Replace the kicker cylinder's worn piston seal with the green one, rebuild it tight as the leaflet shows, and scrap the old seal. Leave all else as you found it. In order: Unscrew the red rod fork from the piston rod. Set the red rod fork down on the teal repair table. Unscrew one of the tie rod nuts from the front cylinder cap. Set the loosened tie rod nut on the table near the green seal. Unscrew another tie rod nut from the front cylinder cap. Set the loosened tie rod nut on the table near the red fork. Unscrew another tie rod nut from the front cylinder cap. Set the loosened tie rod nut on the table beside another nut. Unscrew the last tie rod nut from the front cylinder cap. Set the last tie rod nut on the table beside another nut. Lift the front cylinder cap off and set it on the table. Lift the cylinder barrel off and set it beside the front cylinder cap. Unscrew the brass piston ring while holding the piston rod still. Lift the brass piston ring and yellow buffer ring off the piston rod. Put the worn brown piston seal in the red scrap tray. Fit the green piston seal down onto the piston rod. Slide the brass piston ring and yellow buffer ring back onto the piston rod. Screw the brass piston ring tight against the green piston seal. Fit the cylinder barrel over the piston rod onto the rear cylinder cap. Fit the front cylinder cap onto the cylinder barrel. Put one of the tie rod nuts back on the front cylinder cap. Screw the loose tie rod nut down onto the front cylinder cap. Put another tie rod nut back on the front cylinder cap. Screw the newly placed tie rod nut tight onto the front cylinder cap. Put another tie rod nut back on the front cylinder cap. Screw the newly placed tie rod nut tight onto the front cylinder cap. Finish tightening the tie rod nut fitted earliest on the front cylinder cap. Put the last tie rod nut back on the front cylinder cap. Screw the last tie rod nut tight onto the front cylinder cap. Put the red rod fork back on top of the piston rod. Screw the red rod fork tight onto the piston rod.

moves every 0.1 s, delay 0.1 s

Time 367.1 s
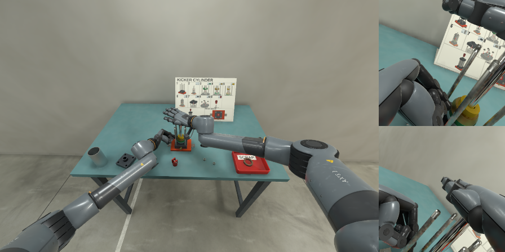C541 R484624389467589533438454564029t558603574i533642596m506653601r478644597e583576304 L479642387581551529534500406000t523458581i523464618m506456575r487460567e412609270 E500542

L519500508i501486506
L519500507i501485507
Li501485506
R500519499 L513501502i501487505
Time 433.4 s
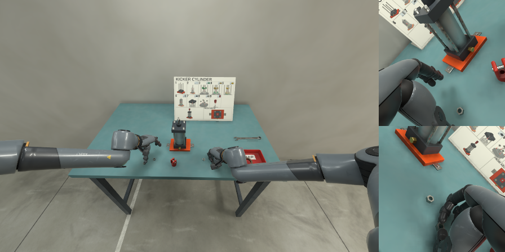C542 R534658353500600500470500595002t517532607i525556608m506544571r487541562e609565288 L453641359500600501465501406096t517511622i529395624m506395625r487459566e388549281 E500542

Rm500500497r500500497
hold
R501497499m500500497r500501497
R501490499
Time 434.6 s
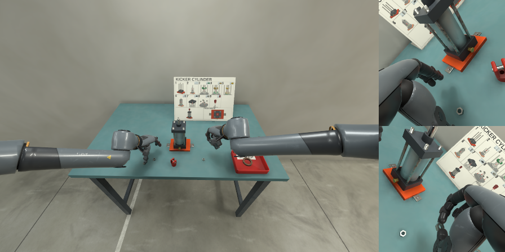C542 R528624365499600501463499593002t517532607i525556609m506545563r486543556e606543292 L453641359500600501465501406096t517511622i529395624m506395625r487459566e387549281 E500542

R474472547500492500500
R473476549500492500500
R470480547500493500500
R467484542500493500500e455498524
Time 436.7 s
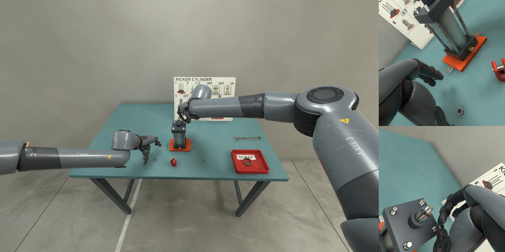C542 R496616391499600500447499585002t517533607i525556609m506545563r486543556e572543310 L453641359500600501465501406096t517511622i529395624m506395625r487459566e388549281 E500542

Rt501508498i499492496
R500500500500500499500
hold
hold
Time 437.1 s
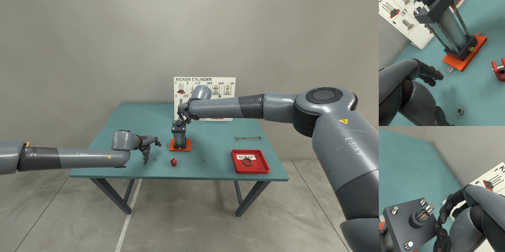C542 R496616391500600500447500585001t517533608i525556609m506545563r486543556e572543310 L453641359500600501465501406096t517511622i529395624m506395625r487459566e388549281 E500542

R501500501t502508497
R501500502
R500500502
R499501501
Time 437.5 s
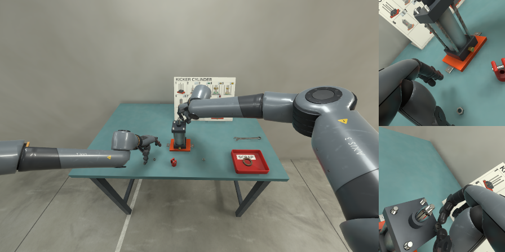C541 R496616391500600500447500585001t517533608i525555609m506545563r486543556e572543311 L453641359500600501465501406096t517511622i529395624m506395625r487459566e388549282 E500542

R499501500
R499501499
hold
R500501498
R501501499
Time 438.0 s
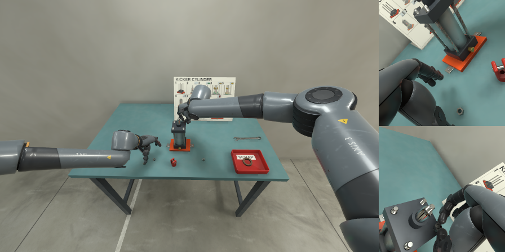C542 R496616391500600500447500585001t517533608i525556609m506545563r486543556e572543310 L453641359500600501465501406096t517511622i529395624m506395625r487459566e388549281 E500542

R502501499
R502502500
R501502501
hold
R500502502
R500503501
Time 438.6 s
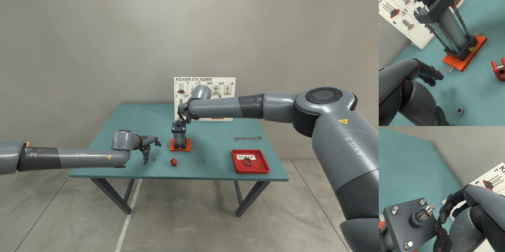C541 R496616391500600500447500585001t517533608i525555609m506545563r486543556e572543311 L453641359500600501465501406096t517511622i529395624m506395625r487459566e387549282 E500542

R500504500
R500505500
R500506500
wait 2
Rt501504499i500496498
R501505500t500501500i500499500
Rt500499500i500501500
R501504500t500498500i500502500
R501503499t500497500i500503500
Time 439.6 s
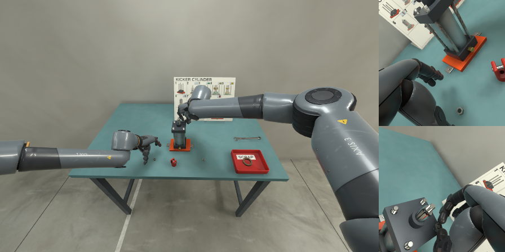C542 R496617391500600500447500585002t517532608i525556609m506545563r486543556e572544310 L453641359500600501465501406096t517511622i529395624m506395625r487459566e388549281 E500542

R500500499t500497500i500503500
R500499499t500492501i501510500m500499504r500499504
Rt501495500i501508500m500498507r500499505
Rt501498500m500499508r500499505
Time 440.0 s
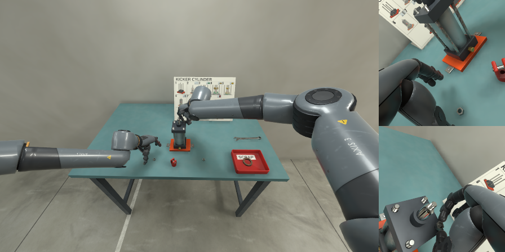C542 R496617391500600500447500585011t517526608i525563609m506544565r487542558e572544310 L453641359500600501465501406096t517511622i529395624m506395625r487459566e388549281 E500542

Ri500501500m500500507r500499505
Rm500500505r500499505
R496500497t500501500m500500503r500499504
R492500494e496497501
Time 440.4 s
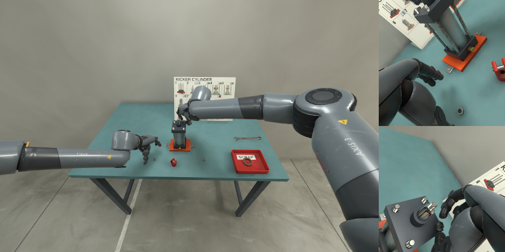C542 R496617391500600500447500585013t518526608i526566609m506543574r487541565e572544310 L453641359500600501465501406096t517511622i529395624m506395625r487459566e388549281 E500542

R493503495e496499501
R497505499m500500501e498501500
hold
hold
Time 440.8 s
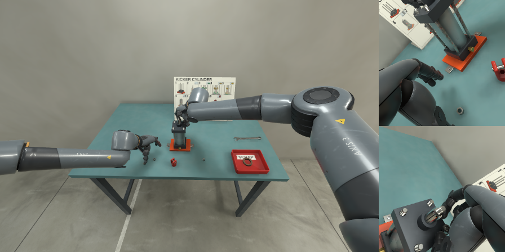C542 R493618389500600500447499585012t518527607i526566609m506543575r487540566e571543311 L453641359500600501465501406096t517511622i529395624m506395625r487459566e388549281 E500542

hold
R505499494
R509497490t499499500
R514496498
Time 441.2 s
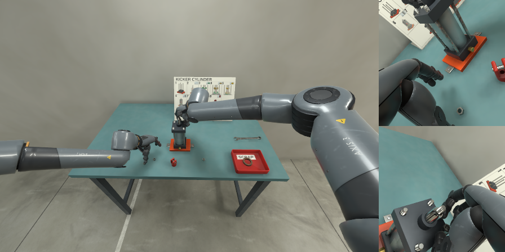C542 R495617387500600500447500585012t518527608i526566609m506543575r487540566e574542310 L453641359500600501465501406096t517511622i529395624m506395625r487459566e388549281 E500542

R515498508
R514500515
R509501515i500497499
R496499513
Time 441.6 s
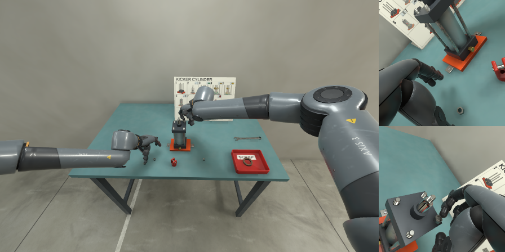C542 R500617391500600500447500585013t517526607i526567609m506543575r487540566e575543310 L453641359500600501465501406096t517511622i529395624m506395625r487459566e388549281 E500542

R485498510
R481498501
R483499491e493495501
R488499486t501501500
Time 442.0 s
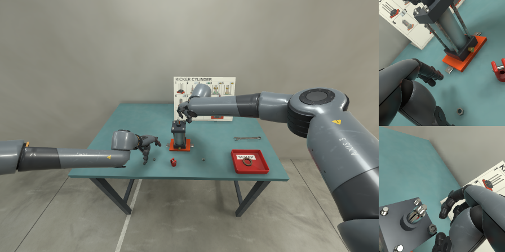C542 R495616393500600500447500585013t515525607i526566609m506543575r487540566e570543311 L453641359500600501465501406096t517511622i529395624m506395625r487459566e388549281 E500542

R491500483
R501501485t504502500 L498500499
R512502489t501501500
R518501499 L500500500
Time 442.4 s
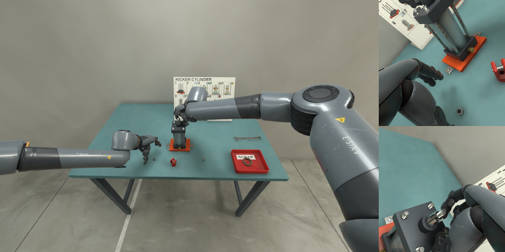C542 R493617387500600501447500585012t518527608i526566609m506543575r487540566e574542310 L453641359500600501465501406096t517511622i529395624m506395625r487459566e388549281 E500542

R519500509
R516500515
R509501515 L501500501
R496500513
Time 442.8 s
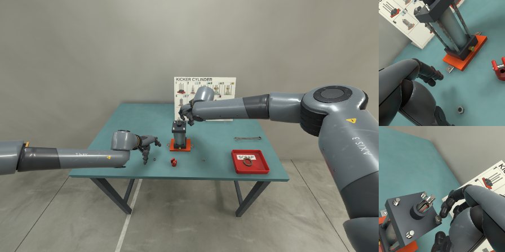C542 R500617391500600500447500585012t518527608i526566609m506543575r487540566e574543310 L453641359500600501465501406096t517511622i529395624m506395625r487459566e387549281 E500542

R486499511
R481499501
R482499491e492495501
R488499486
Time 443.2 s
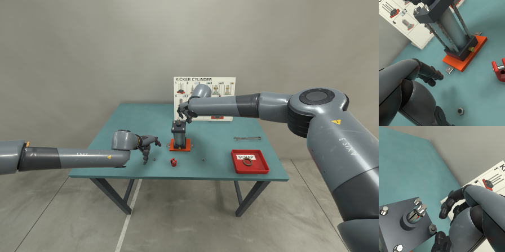C542 R495617393500600500447500585012t516526608i526566609m506543575r487540566e569543311 L453641359500600501465501406096t517511622i529395624m506395625r487459566e388549281 E500542

R490499482
R499500484t504501499 L498499499
R511501489500500500500t501500500
R518501499 L500500500
